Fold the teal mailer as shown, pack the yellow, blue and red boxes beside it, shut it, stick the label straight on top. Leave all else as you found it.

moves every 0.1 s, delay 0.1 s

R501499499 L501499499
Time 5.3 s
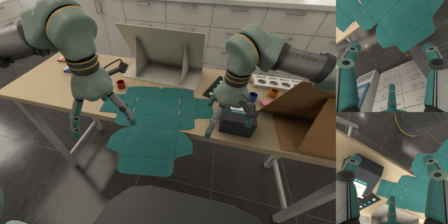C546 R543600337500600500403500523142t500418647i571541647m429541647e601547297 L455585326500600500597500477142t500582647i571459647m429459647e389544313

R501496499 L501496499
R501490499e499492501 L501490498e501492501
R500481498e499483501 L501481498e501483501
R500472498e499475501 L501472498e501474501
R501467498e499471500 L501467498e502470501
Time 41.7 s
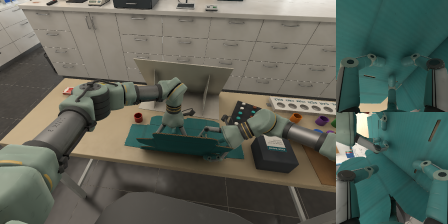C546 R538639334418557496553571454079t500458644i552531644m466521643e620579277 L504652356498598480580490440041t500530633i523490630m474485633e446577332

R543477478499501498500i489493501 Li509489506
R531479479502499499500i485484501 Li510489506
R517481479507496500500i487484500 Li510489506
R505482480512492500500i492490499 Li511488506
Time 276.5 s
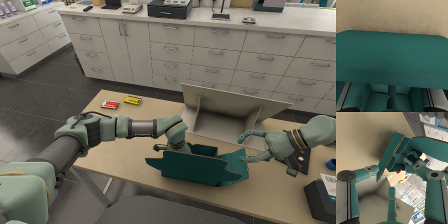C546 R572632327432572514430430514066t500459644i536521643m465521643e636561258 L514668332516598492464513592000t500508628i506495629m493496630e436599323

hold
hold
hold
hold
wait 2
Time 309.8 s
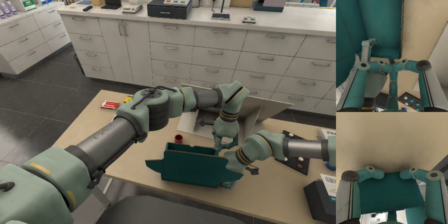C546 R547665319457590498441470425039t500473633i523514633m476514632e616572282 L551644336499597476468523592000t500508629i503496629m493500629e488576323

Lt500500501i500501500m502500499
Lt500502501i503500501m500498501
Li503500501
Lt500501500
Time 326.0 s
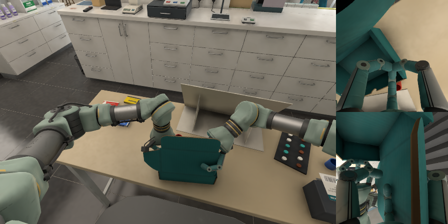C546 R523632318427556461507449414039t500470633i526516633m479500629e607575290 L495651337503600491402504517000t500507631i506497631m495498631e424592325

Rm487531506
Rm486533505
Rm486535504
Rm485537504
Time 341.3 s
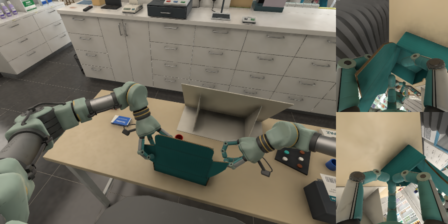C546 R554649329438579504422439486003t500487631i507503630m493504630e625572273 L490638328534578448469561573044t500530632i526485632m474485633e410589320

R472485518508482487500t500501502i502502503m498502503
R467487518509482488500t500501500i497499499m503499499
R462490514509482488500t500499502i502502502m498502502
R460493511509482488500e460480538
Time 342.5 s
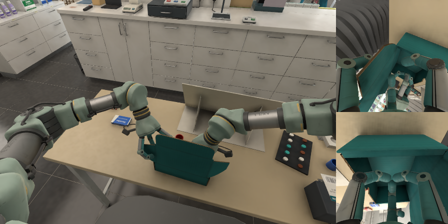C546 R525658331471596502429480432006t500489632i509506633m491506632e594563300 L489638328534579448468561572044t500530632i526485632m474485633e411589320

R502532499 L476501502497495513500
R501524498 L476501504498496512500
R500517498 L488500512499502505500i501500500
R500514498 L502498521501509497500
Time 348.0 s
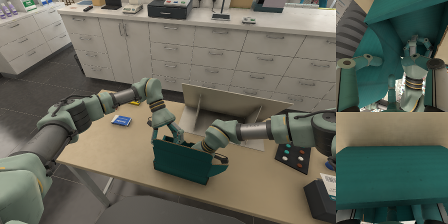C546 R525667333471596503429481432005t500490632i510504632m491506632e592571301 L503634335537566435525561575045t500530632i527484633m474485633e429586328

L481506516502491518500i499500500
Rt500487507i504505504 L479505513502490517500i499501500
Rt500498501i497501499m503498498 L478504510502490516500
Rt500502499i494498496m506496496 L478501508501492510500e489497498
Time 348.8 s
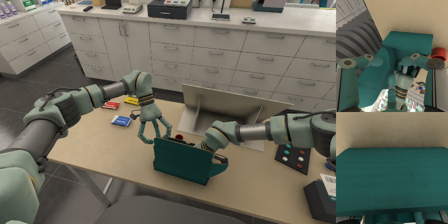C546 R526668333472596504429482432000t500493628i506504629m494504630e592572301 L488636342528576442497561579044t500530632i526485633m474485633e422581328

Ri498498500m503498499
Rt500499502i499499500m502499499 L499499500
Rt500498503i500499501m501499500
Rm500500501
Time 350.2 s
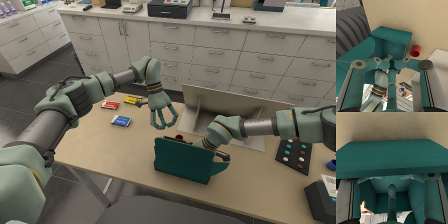C546 R525658331471596502429480432034t500474634i521512632m479512632e595562299 L500632354524587456468550581010t500512633i511493633m488493633e435576331

R506457505497501501500 L523520482507485512500t500498498i495503497m506503497
R518461518493502503500t500501500 L519525474507485512500t500498500i499500500m501500500
R533463523489504506500 L512528466507485512500t500498499i496502498m504502498
R544466517487505508500 L506531460507486512500t500495497i493504495m507504495
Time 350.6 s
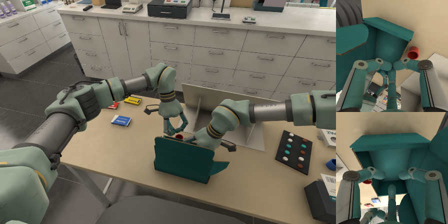C546 R529642335469595498428475435033t500475633i521512632m479512633e599553298 L508639348517593467446536576004t500511632i508495632m492495631e438581330

R551472501485505508500 L502534464506489510500t500500501i502499501m499499501
R552478484485505508500 L500534476
R547488469485505508500 L500534490501497502500
R539498457486505508500 L499534497i501499501
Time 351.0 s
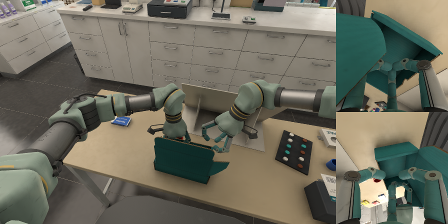C546 R546633334459590484428457445033t500476633i521512632m479512633e611553289 L508652338510596475434525571004t500511632i509495632m492495632e437589327

R528509449486505507500 L499532499
R516518445487504507500 L499529499
R507518454489503505500 L499523499
R501511472 L499516500
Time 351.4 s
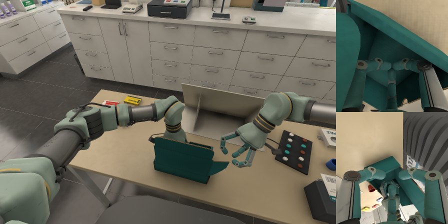C546 R555636317450582473430443458033t500476633i521512632m479512633e622558279 L508663338510596475434525571005t500511632i509494632m491494632e438595325

L499511499
L499508499
L499507498
L500510497
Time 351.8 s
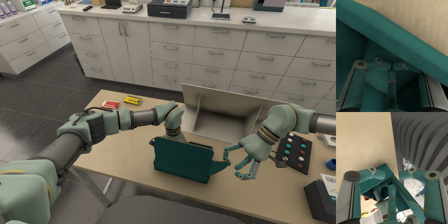C546 R556638312448580470430440461033t500476633i521512632m479512633e623559278 L508667338510596475434525571005t500510631i509494632m491494632e439597325

L500510497t500502502
L500510496t500503503
Lt500504504
Lt500505505
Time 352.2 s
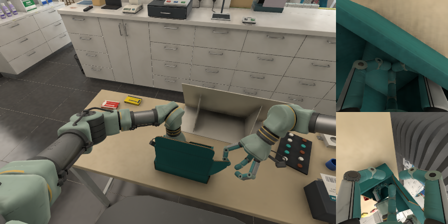C546 R556638313448580470430440461033t500476633i521512632m479512633e623559279 L508667339509597477433523571004t500508630i509494632m491494632e440597325

hold
Lt500506506
Lt500507506
R499499500 Lt500507506
R490499501 Lt500507506
R480500502500499500500 Lt500508506
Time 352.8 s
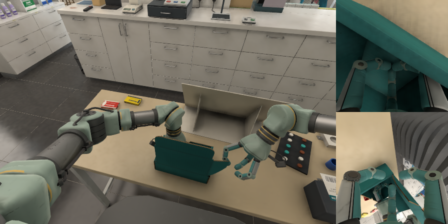C546 R555638313448580470430440461033t500476633i521512632m479512633e622560279 L508667339509597477433523571004t500509631i509494632m491494632e440597325

R472500503
R471499506500497500500 Lt500508507
R478497515503493503500 Lt500509507
R485497525506489507500
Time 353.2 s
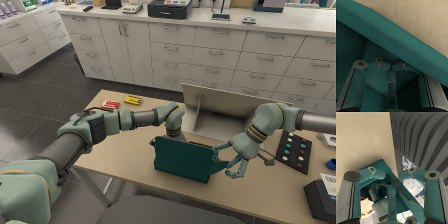C546 R546638315449580468432440457033t500476633i521512632m479512633e617561285 L509667339509597477433523571004t500509631i509494632m491494632e440597325

R489497528508486509500 Lt500509507
R487496525508486510500
R483496521508486509500i499500500 Lt500510508
R480496517509486510500
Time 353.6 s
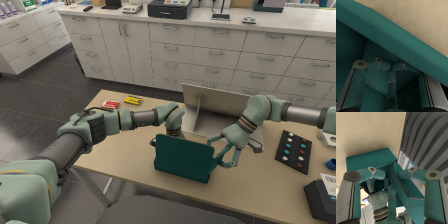C546 R541637324446577467448438441034t500476633i523512633m479512633e610564291 L508667339509597477433523571005t500509631i509494632m491494632e440597325

R478495512509487511500i497500500 Lt500511508
R477495507508489514500i496500499 Lt500511508
R476494503507490515500i495500499
R476494499507490516500i495500499
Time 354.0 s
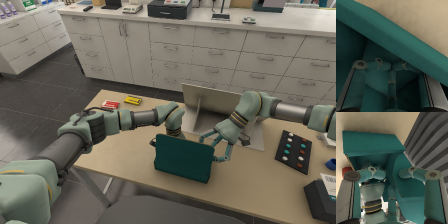C546 R533636328439571466468438428034t500476633i523512633m479512633e606568293 L509667339509597477433523571005t500510631i509494632m491494632e440597325

R476494496508491515500i495500499 Lt500512508
R476496493508492515500 Lt500512509
R475496492508492515500i497501499
R475497490508492515500
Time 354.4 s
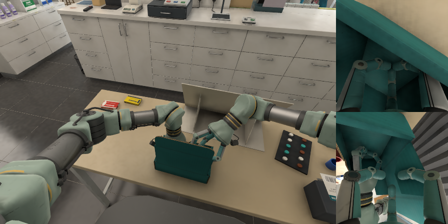C546 R524634326430562465488441420032t500476633i519511632m479512633e605574293 L509667339509597477433523571005t500510632i509494632m491494632e440597325

R475497489508493515500 Lt500513509
R477498489508495513500
R484499491505497509500i500501500
Ri501501501
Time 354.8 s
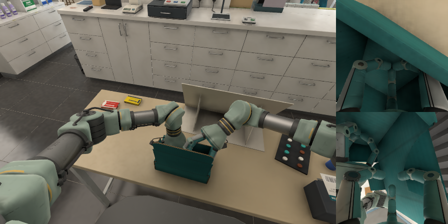C546 R516633322424554465503449414031t500476633i518512632m479512633e604580291 L509667339510597477433523571005t500510632i509494632m491494632e440597325

hold
Ri502502501
hold
Ri502502501
R500499500500500500500i503502501
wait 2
R500500499
Ri502501501
hold
Ri503501501
hold
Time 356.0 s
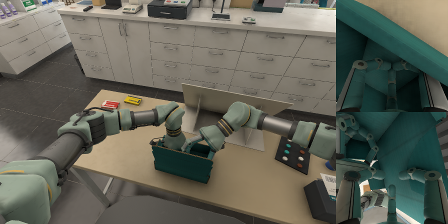C546 R516633322423553464504449414033t500476633i522512633m479512633e604580291 L509667339510597477433524571005t500510632i509494632m491494632e440597325

Ri503501502
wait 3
Ri501501501
Ri501501500
hold
R501499501500501499500
R509500505497503495500i501501500
R519500509494505490500
R526501512492507486500i500501500
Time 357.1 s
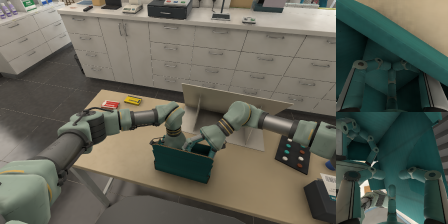C546 R519633324425556465499446416033t500476633i522512633m479512633e604578292 L509667339510597477433524571005t500510632i509494632m491494632e440597325

R528502511491508484500
R527502509491509484500
R526503507491509484500 L499511497
R524504504492509484500
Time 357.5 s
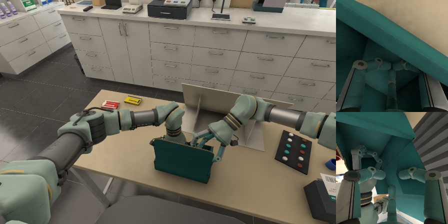C546 R529634327434566465479439423033t500476633i522512633m479512633e605571293 L509667339510597477433524571005t500510632i509494632m491494632e440597325

R523504502492510484500e501481503
R523504498493510485500i499500500 Lt500514508
R523503495493510486500
R523500493495507491500
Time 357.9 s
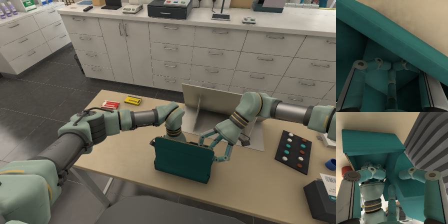C546 R537637327443575466459438433033t500476633i521513633m479512633e607565293 L509667339510597477433524571005t500511632i509494632m491494632e440597325

R521497493497504495500
R521494494 Lt500512508
R518493494
R513494496
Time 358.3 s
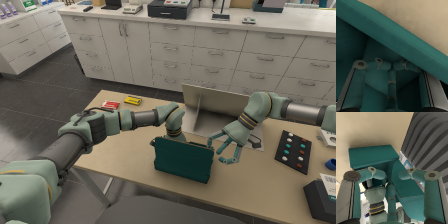C546 R545635325445576467454438436033t500476633i521513633m479512633e612563289 L509667339509597477433523571006t500511632i509494632m491494632e440597325

hold
Lt500511508
hold
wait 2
Lt500511508
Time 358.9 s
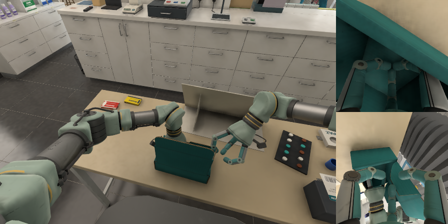C546 R547635324445576467454438436033t500476633i521513633m479512633e613562289 L509667339509597477433523571005t500511632i509494632m491494632e440597325

R499500501
Lt500510508
hold
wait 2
R494502501t500498500i502500500m499501500
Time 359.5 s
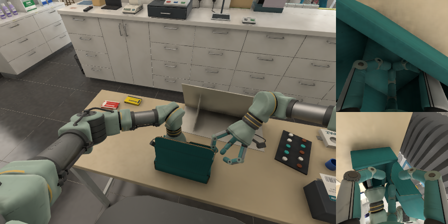C546 R546635324445576466454438436033t500476633i521513633m479512633e613562289 L509667339509597477433523571005t500510632i509494632m491494632e440597325

R488504502499501499500
R483505503499502499500t500499500
R481505504
R476502508502498504500
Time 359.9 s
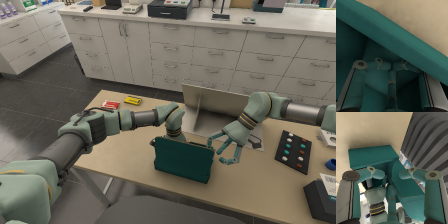C546 R542636325445576467452438437036t500474633i523513633m478513632e610564291 L509667339509597477433523571005t500510632i509494632m491494632e440597325

R472500511503494508500
R471497508503494512500
R472495502502495513500
R473495495501497514500i499501500
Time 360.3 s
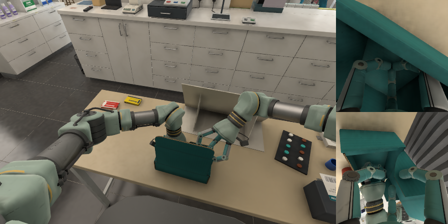C546 R532636328438570465464435433036t500474633i523512633m478513632e605568294 L509667339509597477433523571005t500510632i509494632m491494632e440597325

R473496492501498513500
R472498489500498513500
R473500489500498512500
R473503487500498511500i499501500
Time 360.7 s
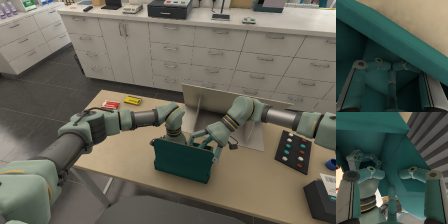C546 R522635325429560463477431431036t500474633i523512633m478513632e603575294 L509667339509597477433523571005t500510632i509494632m491494632e440597325

R476505486500499510500
R484504490i499501500
R492502495
hold
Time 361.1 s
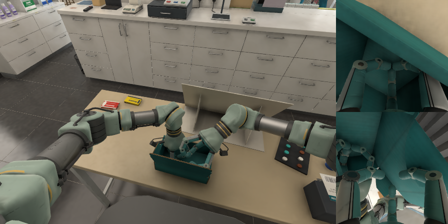C546 R515636321424554462484429431035t500474633i522512632m478513632e602580293 L509667339509597477433523571005t500510632i509494632m491494632e440597325

hold
hold
hold
Ri500502501
hold
hold
Ri501502501
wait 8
Ri501502501
hold
hold
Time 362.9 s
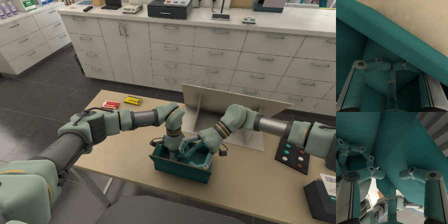C546 R515636321424553462484429431035t500474633i522513633m478513632e602580293 L509667339509597477433523571005t500510632i509494632m491494632e440597325

R502499500
R510497505500501496500
R520495511500502492500
R528494514500503488500i502502501
R531496514500503487500
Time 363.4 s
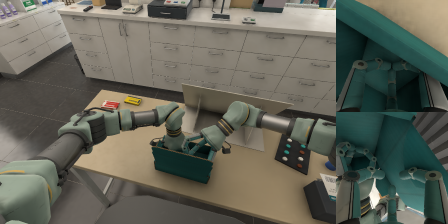C546 R521635324428559463478431431036t500474633i522514633m478513632e603576293 L509667339509597477433523571005t500510632i509494632m491494632e440597325

R532499512500503486500
R532502509499503485500
R532504504499504484500i501500500
R531504498499504485500i500499500
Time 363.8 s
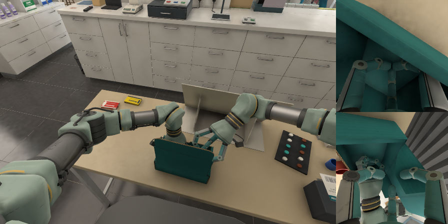C546 R532636328438571466463435433037t500474633i523514633m478513632e605568294 L509667339509597477433523571005t500510632i509494632m491494632e440597325

R528500495499503490500
R524496493499501495500i499499499
R521493494
R518493494
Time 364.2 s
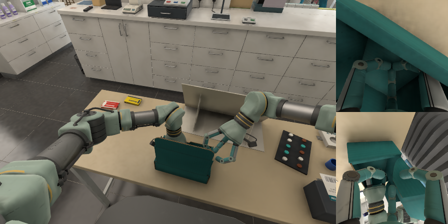C546 R542635326444576466456438435036t500474633i523513633m478513632e610564291 L509667339509597477433523571005t500510632i509494632m491494632e440597325

R512495496
R506497498500500500500
hold
hold
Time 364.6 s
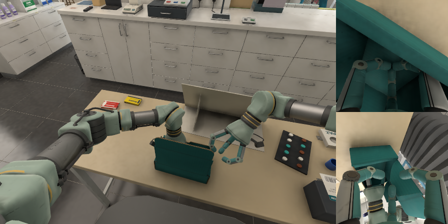C546 R545634325444576467456439435036t500474633i523513632m478513632e612563289 L509667339509597477433523571005t500510632i509494632m491494632e440597325

hold
R521498500506503497500 L498505498
R542497500511506494500 L498498498
R559496499516508491500 L498487499t500511507
R557497498515507491500e533483464 L498475499
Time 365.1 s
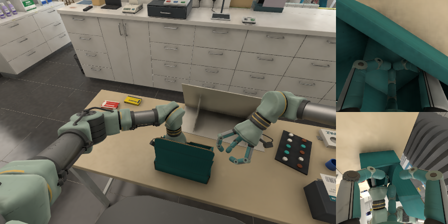C546 R557634325447582478448449431036t500474633i523513632m478513632e621559280 L508666338509597476434524571008t500515635i509494632m491494632e439596325

R539497498511505494500e521488475 L499464498e495486506
L499458498t500494496
R502498498 L498458498t500491494
L497458502t500492495
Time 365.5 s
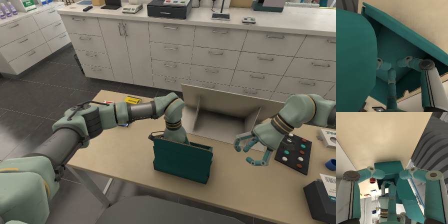C546 R567634325451586489443458429036t500474633i523513632m478513632e626556273 L508653338510596475434525571008t500515635i509494632m491494632e436590327

L496461516500500499500
L494465531501500498500
L486467540501499497500
L478469541501499496500
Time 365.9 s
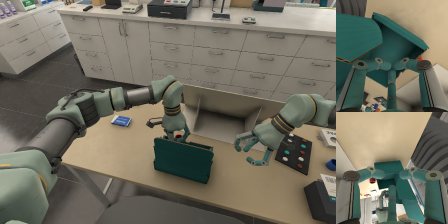C546 R567634325451586488443458429036t500474633i523513632m478513632e626556273 L506640347512596476434526571006t500511633i509494632m491494632e435581330

L468471537501499496500
R498499499 L461474532502499496500
L453479525502499496500
L449484517502498496500
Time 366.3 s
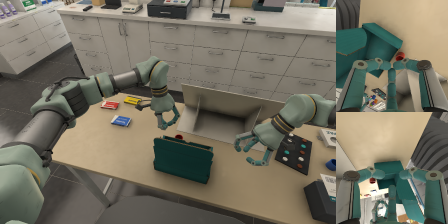C546 R567634325451586488443458429036t500474633i523513632m478513632e626556273 L494631359517596478435528570006t500511633i509494632m491494632e426574330

L446491506502498496500
L446498495502499496500
L450508481502499496500
L458514473501499496500
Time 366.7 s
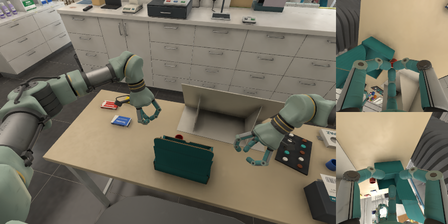C546 R567634325451586488443458429036t500474633i523513632m478513632e627556273 L475630359522596481435529570006t500511633i509494632m491494632e408573324

L473512477
L488505487
hold
L501500499500500500500
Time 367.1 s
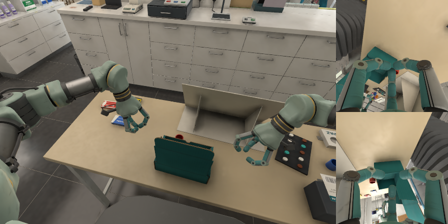C546 R567634325451586488443458429036t500474633i523513632m478513632e627556274 L469633354525595481435531569006t500511633i509494632m491494632e400576319

L501499499
hold
hold
R499498497
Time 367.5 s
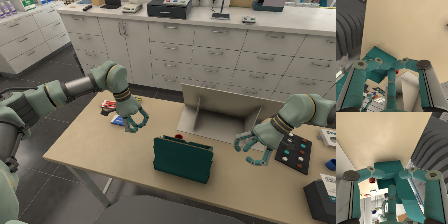C546 R567634325451586488443458429036t500474633i523513632m478513632e626556273 L469633354525595481435531569006t500511633i509494632m491494632e400576319

R500498497 L500499499
hold
hold
hold
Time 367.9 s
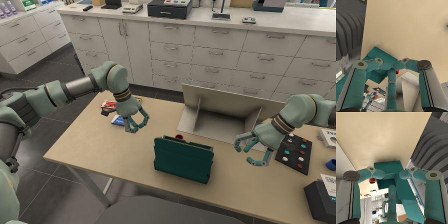C546 R567634325451586488443458429036t500474633i523513632m478513632e627556273 L469633354525595481435531569006t500511633i509494632m491494632e400576319

hold
B501503497
B502512489
B505524478
R496498500 B508536466
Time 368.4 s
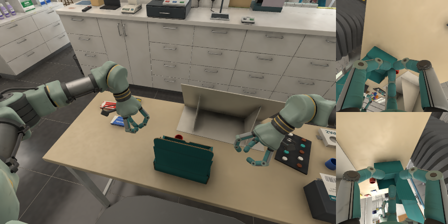C546 R566634325450586489443458429036t500474633i523513632m478513632e624556273 L468633354524595482435530569006t500511633i509494632m491494632e398576321

R493498501500500499500 B512547456
R495498501 B514554449
B515558446
B514559445
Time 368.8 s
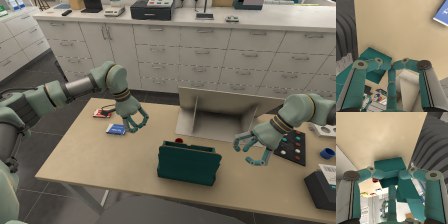C546 R567633325451586488443458429036t500474633i523513632m478513632e625556273 L468633354525595481435531569006t500511633i509494632m491494632e399576323

B514557446
B513551451
B511543460
B507533470
